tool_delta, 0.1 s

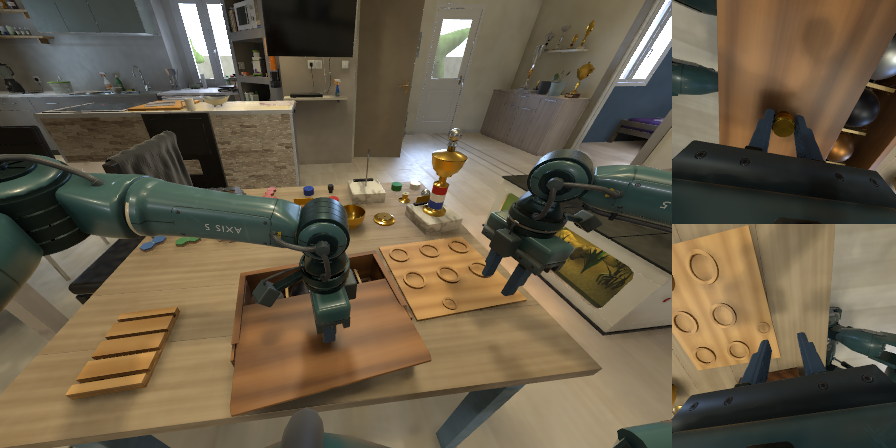R 309 335 298, 0 100 -1, 23 -1 -97, 38. L -16 375 229, 0 100 0, -24 0 97, 29. Base. Camera 487, 0 57 82, 100 0 0

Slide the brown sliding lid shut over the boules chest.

R500500500 L500538499500500500489 B500500500
